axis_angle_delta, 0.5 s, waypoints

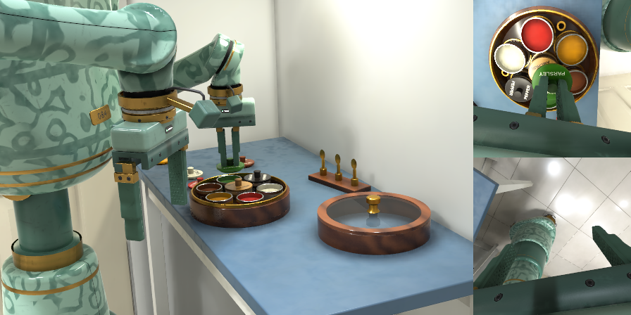R 386 -277 224, 0 0 -100, 0 -100 0, 110. L 253 285 111, 1 1 -100, -94 -34 -1, 13. Base. Camera 800 -1038 550, -36 89 -29, 93 36 -5

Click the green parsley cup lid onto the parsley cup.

right position: 0.0 0.0 0.0; rotation: -0.76 -0.63 -0.17 0.1
left position: -1.5 2.2 -0.7; rotation: 0.35 0.92 0.18 0.3; gripper: 0.0
